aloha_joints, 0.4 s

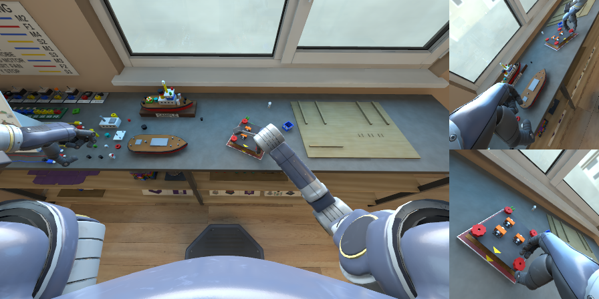R joints 42 30 -75 105 -1 -92 57, 483 -154 60, 0 0 -100, 93 -36 0, 33, tips 14 22 125, 23 71 125, 7 71 126, -10 41 57, -22 41 52. L joints 102 64 -59 106 91 -94 -31, 344 421 232, 0 -1 -100, -88 48 0, 21, tips 17 -22 107, 17 -72 108, 6 -43 74, -10 -40 66, -21 -39 60. Torso joints 566. Base. Head 0 57. Camera 103 2 633, 54 0 -84, 0 -100 0
[1.784, 1.111, -1.031, 1.854, 1.596, -1.636, -0.543, 0.21, 0.017, -0.022, 0.107, 0.017, -0.072, 0.108, 0.006, -0.043, 0.074, -0.010, -0.040, 0.066, -0.021, -0.039, 0.060, 0.729, 0.530, -1.302, 1.840, -0.020, -1.612, 0.998, 0.35, 0.014, 0.022, 0.125, 0.023, 0.071, 0.125, 0.007, 0.071, 0.126, -0.010, 0.041, 0.057, -0.022, 0.041, 0.052, 0.566, 0.000, 0.000, 0.000, 0.000, 1.000]

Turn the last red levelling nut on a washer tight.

[1.782, 1.114, -1.030, 1.852, 1.597, -1.636, -0.541, 0.22, 0.017, -0.022, 0.107, 0.017, -0.072, 0.108, 0.006, -0.043, 0.075, -0.010, -0.041, 0.067, -0.021, -0.038, 0.059, 1.066, 0.703, -1.436, 1.806, 0.712, -1.188, 0.022, 0.35, 0.015, 0.022, 0.125, 0.023, 0.070, 0.125, 0.007, 0.071, 0.126, -0.010, 0.040, 0.064, -0.021, 0.040, 0.058, 0.565, 0.000, 0.000, 0.000, 0.000, 1.000]
